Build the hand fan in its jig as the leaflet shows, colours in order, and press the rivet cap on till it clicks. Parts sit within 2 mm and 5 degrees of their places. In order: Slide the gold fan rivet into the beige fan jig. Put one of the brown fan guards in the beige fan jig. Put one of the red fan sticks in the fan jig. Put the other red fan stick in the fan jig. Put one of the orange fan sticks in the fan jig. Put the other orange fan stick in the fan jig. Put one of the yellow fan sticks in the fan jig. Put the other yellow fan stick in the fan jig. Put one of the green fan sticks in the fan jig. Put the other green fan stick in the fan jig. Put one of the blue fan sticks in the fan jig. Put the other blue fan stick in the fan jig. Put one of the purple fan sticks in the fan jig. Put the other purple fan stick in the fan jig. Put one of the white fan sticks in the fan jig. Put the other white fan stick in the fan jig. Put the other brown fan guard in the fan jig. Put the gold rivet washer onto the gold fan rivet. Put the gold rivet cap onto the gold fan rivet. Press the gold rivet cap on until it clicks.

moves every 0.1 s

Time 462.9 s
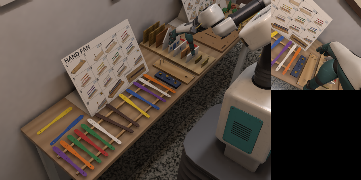C546 R552707516500600500424500565096t515488623i521606624m504606625r487607622l472604602e646626500

R499499499
Rm500498500
Ri498500500m500481499r500489501l500498501
Ri496500500m500456485r500458494l502476507
Ri495500500m502444462r502436467l506446496
Rm502458456r503448447l507438468
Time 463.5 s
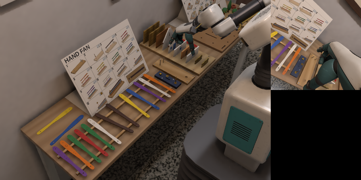C546 R552707516500600500424500565076t515488623i517605624m505553600r488551604l476564606e646626500

Ri498500500m502481468r502475456l504461454
Rl502488462
Rm500499493l500500484
Rm500500495r500501495l501500495
R500498499r500500498
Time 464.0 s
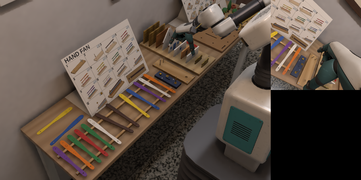C546 R552707516500600500424500565072t515488623i516605624m506543575r490540568l479538561e646626500

R500497501501500500500r500500498
R501497505502500500500r500500498l500501499
R503496509503500499500r500500498
R505496514503500499500r500501499
R507495518504499499500r500501499
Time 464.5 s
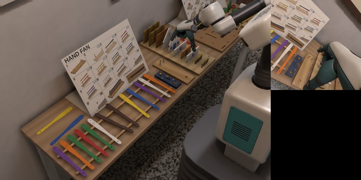C546 R554706522501600504423498564072t515488623i516605624m506544574r490540567l479539560e649629500

R510495520504499498500
R512496522505499498500
R514497524505499497500
R516500525504498496500
R517502525503497495500
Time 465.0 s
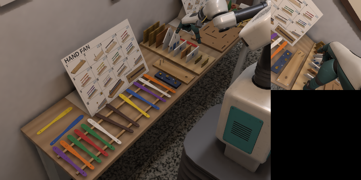C546 R562706535506599511421498562072t515488623i516605624m506544574r490540566l479539560e657643501

R519505523502497494500
R519509521501495493500
R518513517500493493500
R517516514498492493500
R515519510496490494500e500555499
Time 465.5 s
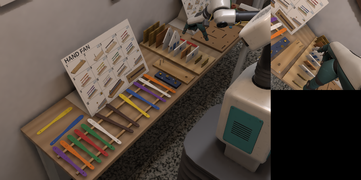C546 R572711544515598512416506554072t515488623i516605624m506544574r490540566l479539560e662663501

R511522506495487494500e497559497
R506525501494484495500e491555497
R502527497494482496500e488550497
R497526492493480497500
R493527488493478499500
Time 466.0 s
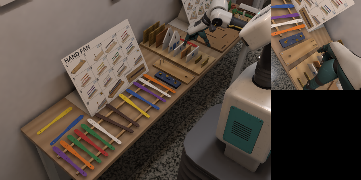C546 R575727544520598505404518522072t515488623i516605624m506544574r490540566l479539560e657692500

R488526485493476501500
R485523483493476502500
R481520481494475504500
R479517480495475505500
R478515480495476506500
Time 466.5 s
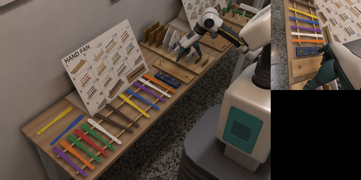C546 R565739535512599501404512476072t515488623i516605624m506544574r490540566l479539560e643711496

R478512480496478507500
R479509480497480508500
R480506481497481507500
R482505483497483507500
R484502486498487506500
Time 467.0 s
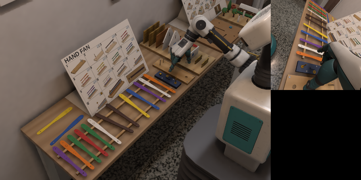C546 R554744525499600497417498445072t515488623i516605624m506544574r490540566l479539560e629721493

R488501488499490505500
R491500491499492504500
R495500494
R498499497500498501500
hold
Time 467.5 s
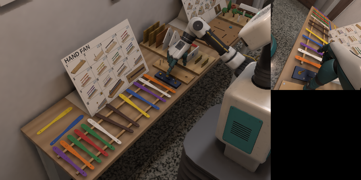C546 R551744523495600496423493437072t515488623i516605624m506544574r490540566l479539560e624723492

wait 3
R500497498
hold
R500497498
hold
hold
R500500498t500503501i500497501
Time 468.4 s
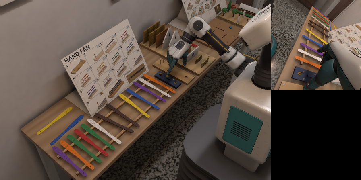C546 R551744522495600496423493437072t515488623i516605624m506544574r490540566l479539560e625723492

R501502498t500512501i499489501
R500503498
R500503499t500512500i500487497
R500502499t500509496i500487489
R500502499t500511490i501485483
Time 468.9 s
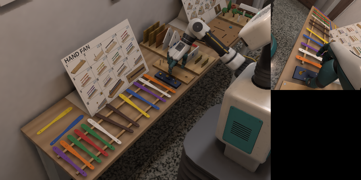C546 R551746522495600495423493437044t515505623i515584619m506544574r490540566l479539560e625724491

R500502499t501512483i501489486
R500503499t500509486i501490493
R500504499t501511491i502490498
R500505498t501511497i501495500
R500505498t501510499i500495500
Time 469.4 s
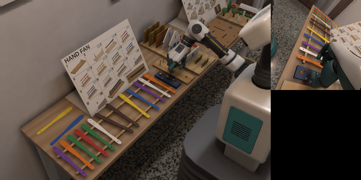C546 R551749522495600495423493437019t517523607i517570608m506544574r490540566l479539560e624725490

R500506499t500501499i501495498m500500499l500500499
R500507499t500497500i500498500m501500500l501500500
R500507499t500498500
R500507498t500503500m500500501
R500507498
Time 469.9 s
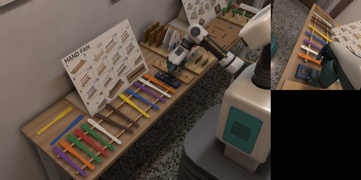C546 R551753522495600495423493437016t517524606i517567608m507543574r490540566l479539559e624726488

R501506498t500505499i501494498m499500499r500500499l500500499
R501505499t500502500i500499500m499500500r500500501l500499500
R500504499i500501500m500501500r500500501
R499503499m500500501r500500501l500500501
R500502499
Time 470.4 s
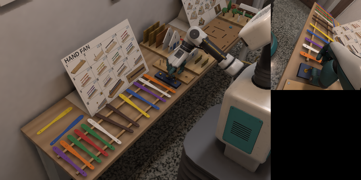C546 R551757522495600495423493437013t517527606i517567608m506544574r490540567l479539560e624728487

R500501499
R500501499
R500502498
R500502498
R500502499500501500500
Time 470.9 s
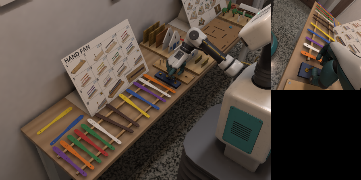C546 R551758522495600495423493437013t517527606i517567608m506543575r490540567l479539560e623728486

hold
hold
hold
R500506500500499500500t501502500i500498500r500500499
R500513501500498500500t501507497i501493497m500500498r500500498l500500498
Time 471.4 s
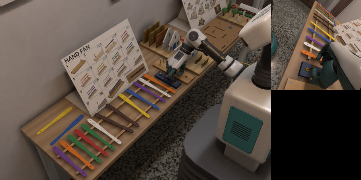C546 R551761522495600495423493437012t517528606i517567608m506543574r490540566l479539560e623728486

R500515500t500502499i500498499m500500499r500500499l500500499
R500511500501499500500t501508497i501493497m500500498r500500498l500500498
R500507499t500500502i500499502m500500501r500500501l501500501
R501503499t500502499i500496499m500501500r500501500l501500500
Rt500497502i500501502m500500502r500500501l500500501
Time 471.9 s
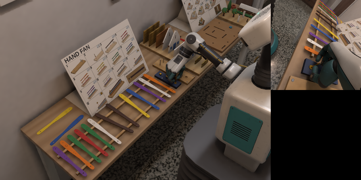C546 R551766523495600496424493436004t518533605i518561606m506543573r490541565l479539559e621730484

Ri500501501l500500501
Rm500500501
hold
Rt500505500i500495500
hold
Ri501495500
Ri501495500
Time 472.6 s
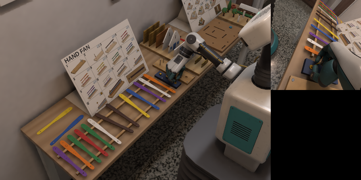C546 R551766523495600496424493436000t518536606i518558608m506543574r490540566l479539560e621730484

Ri501495500
Ri500495500
Rt500498500i500499499
Rt500500499i500498498m500500498r500500498l500500498
Rt500501499m500500497r500500497
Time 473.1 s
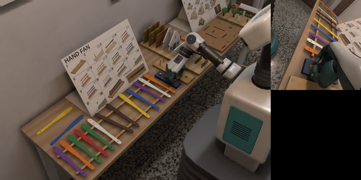C546 R551766523495600496424493436000t518536606i519554607m506543574r490540566l479539559e621730484

Rt500502499i500498499m500500497l501500497
Rm500500497r500500497
R500496498m500500497r500501498l501501498
R500493499r500501498
R504492502l500501499
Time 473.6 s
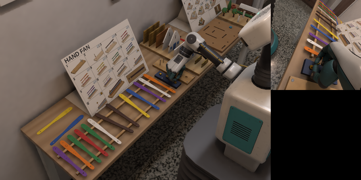C546 R551765523495600496424493436000t518536606i519552607m506544569r490541562l479540556e622730485

R509492506l500500499
R517495511i500499500
R523498516
R525500517
R523499516t500502500i500498500
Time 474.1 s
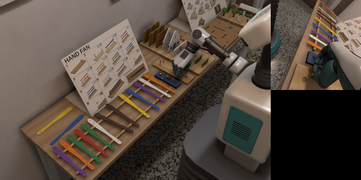C546 R560764530495600496424493436000t518537606i519552607m506543569r490541561l479540555e629724489

R519499513
R513498509
R506498504t500503499i500498499
hold
hold
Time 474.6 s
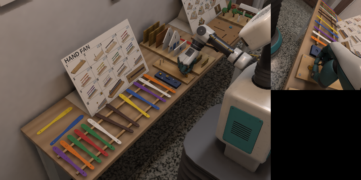C546 R566764534495600496424493436000t517537606i519552608m506543568r490541561l479540555e633721492

R502499497504500507500i501497498
R503499495506500513500
R504501496505500510500
R501501498502500504500
R499503499
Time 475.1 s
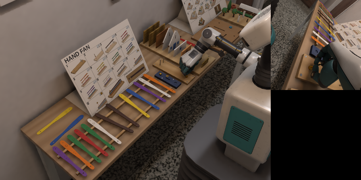C546 R566764533482598502425488435000t517537606i520552608m506543568r490541561l479540555e642719491

R499503499
hold
hold
hold
Rt500501499i500499499
Rt500500499i500499500
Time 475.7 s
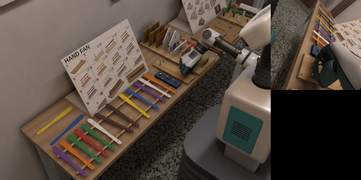C546 R566766534482598502425488435000t517537606i520552608m506543568r490541561l479540555e641719490

Rt500498500i500502500
Rt500495501i500505500
Rt500490500i499513500m500500502r500500501l500500501
Rt500494501i498511500m500500503r500500502l500500502
Rt500497500m500500504r500499503
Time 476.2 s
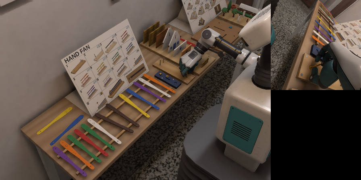C546 R566766534482598502425488435009t517529606i519562608m506543570r490541562l479540556e641719490

Rm500500504r500499503l500500502
Rr500500502l500500502
Rr500500502
R500496499
R500493498l500499501
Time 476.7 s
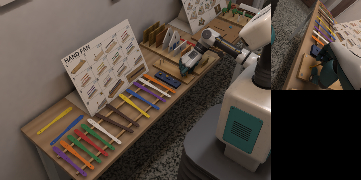C546 R566765534482598502425488435010t517529607i518565608m506543574r490540565l478540558e642719490

R500487498
R500480499
R500477499
R500480499l501500500
R500482498
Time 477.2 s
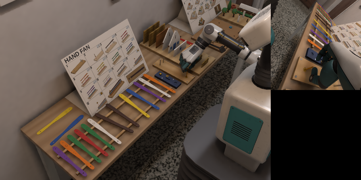C546 R566757533482598502425488435010t517529607i518565608m506543574r490540566l478539559e645714493

R500481499
R500483499
R500490499
hold
hold
hold
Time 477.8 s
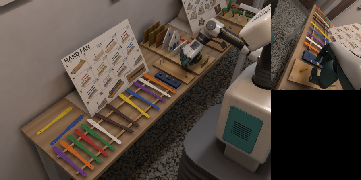C546 R566751533482598502425488435010t517529607i518565608m506543574r490540566l479539559e646711495

B499500504
B496500515
B491501532
B486501548
B482501559
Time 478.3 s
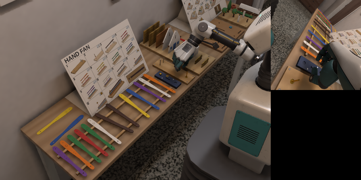C546 R555751527482598500432488427010t517529607i518565608m506543574r490540566l479539559e640711497

B480500567
B480500570
B481500568
B482501562
B485501551
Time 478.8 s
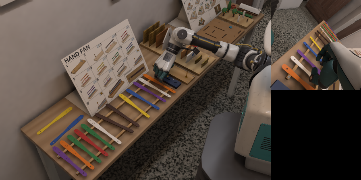C546 R532751509483598496452488413010t517529607i518565608m506543574r490540566l479539559e622711500

B489500537
B494500520
hold
R499499500
hold
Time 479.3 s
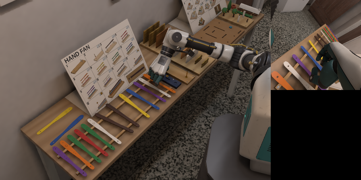C546 R528751504483598495456488411010t517529607i518565608m506543574r490540566l479539559e617711500

hold
hold
R495500494501501499500
R489502488501501498500
R481504481501502497500
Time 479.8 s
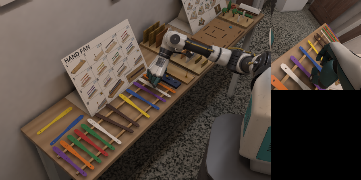C546 R526752502485599495455489411010t517529607i518565608m506543574r490540566l479539559e614714497

R475506476501502497500
R468509469501502497500
R464511464502502497500
R461511461502501497500
R461511461501501497500
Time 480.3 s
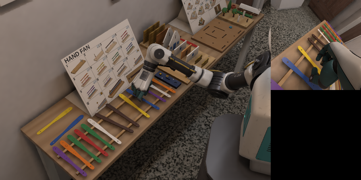C546 R507758484491600498452493413010t517529607i518565608m506543574r490540566l479539559e592730478

R460511461501502497500
R461512462502502497500
R462511462502502498500
R462511463501502498500
R467509467501502497500
